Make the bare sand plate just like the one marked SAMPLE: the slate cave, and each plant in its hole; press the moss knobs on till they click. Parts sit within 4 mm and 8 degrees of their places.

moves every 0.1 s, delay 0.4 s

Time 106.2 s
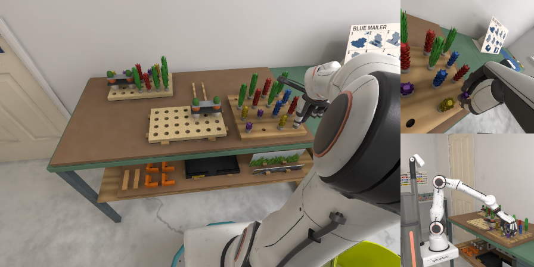C550 R602639381500600499570500572018t521546678i534585679m509586679r486557594l470556584e539533271

Rr500500496l501501496
R500494500r500500496l501501496
R500487500r500501496
R498475499r500501496l500501497
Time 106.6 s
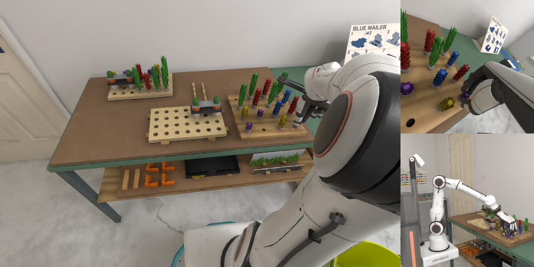C550 R602639381500600499570500572017t521547677i534584678m509586678r486557591l470556582e539533270

R495465499r500501496l500501497
R489459499
R481460499r500501496l500501497
R471464498
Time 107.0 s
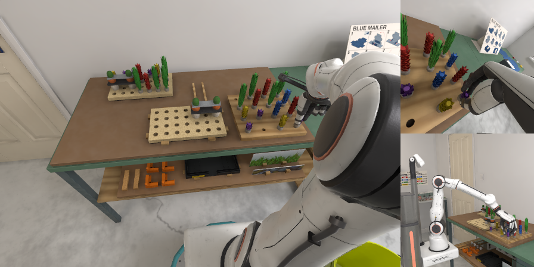C550 R601634381500600500570500572017t521547677i534584678m509586678r486558586l470557577e537533268

R462468497
R455475497r499502498l500501498
R450482497
R447489497
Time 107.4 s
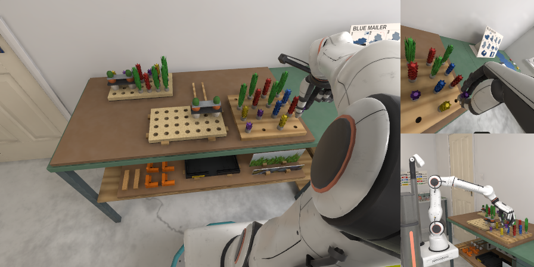C550 R593617381501600500570499571017t521547677i534584678m509586678r486559581l469559574e534532261

R447494496
R447498497
R446500497
R446503497
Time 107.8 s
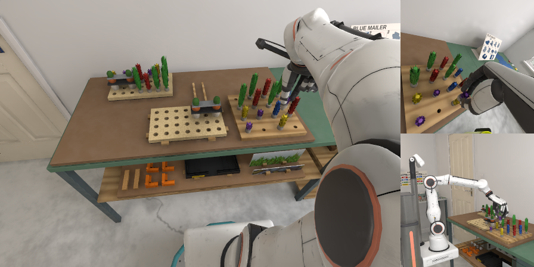C550 R573608380502600500570499571017t521547677i534584678m509586678r486560580l469560572e532533252

R445504496499500502500
R446506496
R446509497
R448513497
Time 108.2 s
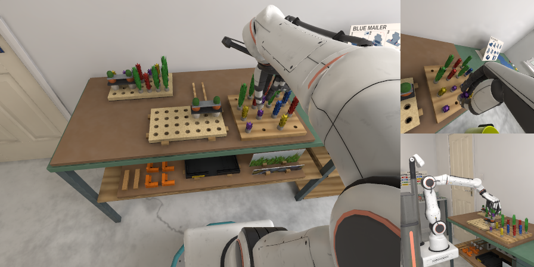C550 R550608379502600500570499571017t521547677i534584678m509586678r485560580l469560572e535533249

R450517497
R453523497
R460528497
R472531498
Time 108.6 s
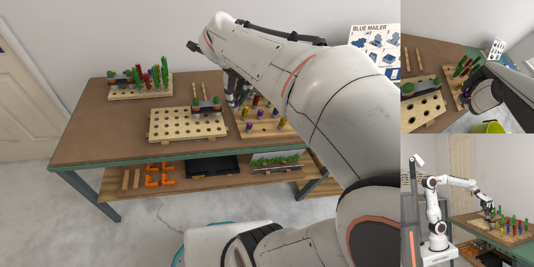C550 R527611378501600500570499571017t521547677i534584678m509586678r485560580l469560572e537533253

R483532499
R493527499
R498519499
R500510499
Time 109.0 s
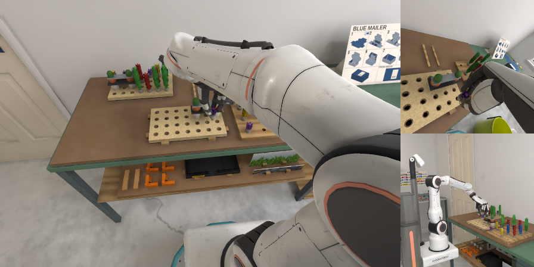C550 R510622377501600500570499571017t521547677i534584678m509586678r485560580l469560572e534532261

R501506499
R501503500
hold
R501500500
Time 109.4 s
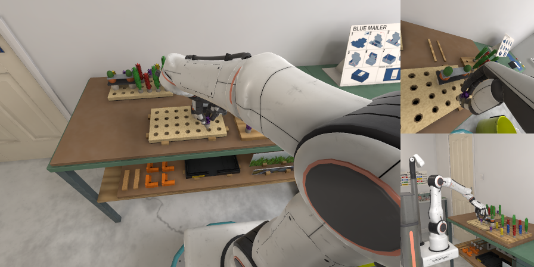C550 R507631377500600499570500571017t521547677i534584678m509586678r485560580l469560572e533532264

hold
R500500499
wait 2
R502500501
R504500502
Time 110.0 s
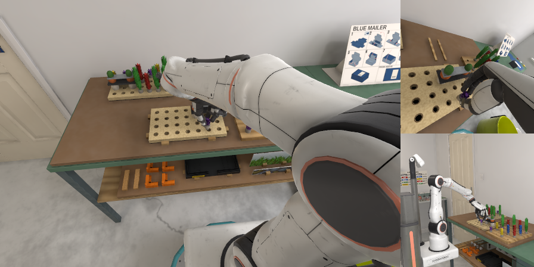C550 R507632377500600499570500571017t521547677i534584678m509586678r485560580l469560572e533532264

R505501502
R504501502
R504503501
R505505501
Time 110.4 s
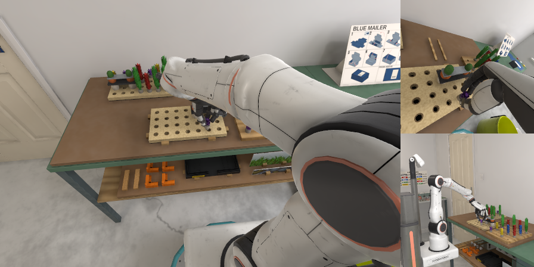C550 R508633377500600499570500571017t521547677i534584678m509586678r485560580l469560572e533532265

R504507500
R501508499
R500508499
R500508500
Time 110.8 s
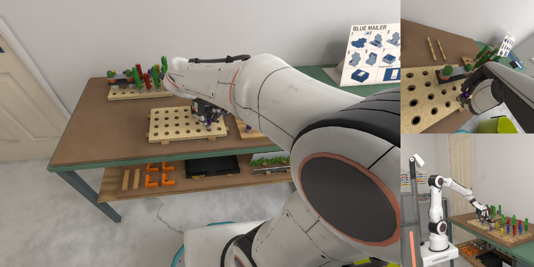C550 R509634378500600499570501571017t521547677i534584678m509586678r485560580l469560572e532532265

R500505500
hold
R501500499
hold
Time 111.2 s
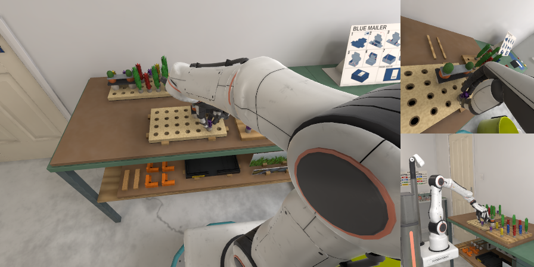C550 R510638378500600499570501571017t521547677i534584678m509586678r485560580l469560572e532532266

Rt501510497i499495498r500501499
Rt500505499i499498499m500498499r500501500
R501499500t500499500i500501500m500501500r500499500
Rr500499500
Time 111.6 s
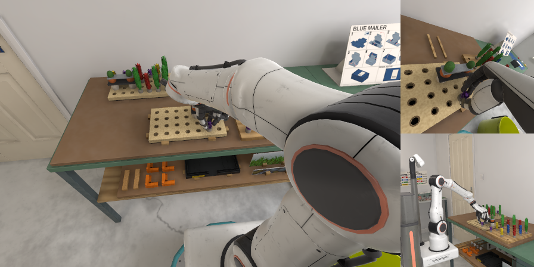C550 R510639378500600499570500571017t521547677i534584678m509586678r486560579l469560572e532532267

Rt500498500i500501500m500502500
Rt500498500i500502500m500502500
Rt500497500i500504500m500503500
R500494499t500496500i500506500m500504500r500500505l500499502
R500486499r500499505l501497507
